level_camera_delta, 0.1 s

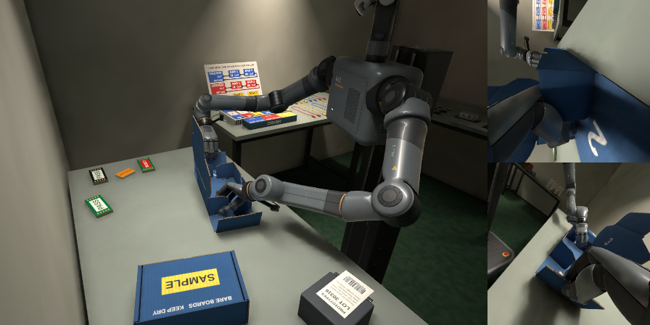R -119 582 1172, 5 98 -20, 29 -21 -93, 0, tips 16 39 123, 24 52 124, 6 53 124, -13 52 122. L -62 622 845, -69 72 -11, 26 10 -96, 0, tips 17 -34 122, 24 -48 123, 6 -47 124, -13 -48 121. Base. Camera 644, 1 46 89, 100 -3 0

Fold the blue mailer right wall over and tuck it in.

R502486490505500501500t507539477i498478488m500490495r501491496 L501504499500500501500t505466483i498519489m500511493r500504498 B500500500
